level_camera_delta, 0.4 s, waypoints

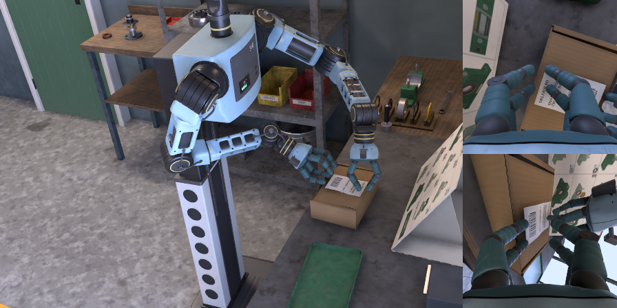R 172 1054 1421, 78 50 -39, 45 -87 -22, 32, tips 18 -24 131, 19 24 131, -19 24 131, -19 -28 130. L 272 1065 1353, -8 91 -41, -97 2 23, 14, tips 18 15 131, 19 -15 131, -19 -15 131, -19 18 132. Base. Camera 1160, -7 55 83, 99 13 0

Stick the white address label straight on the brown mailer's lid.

R502501499500500500501t500500500i500500500m500501501r500504501 L503504500499500499500t500500500i500501500m500499501r500490498 B500500500
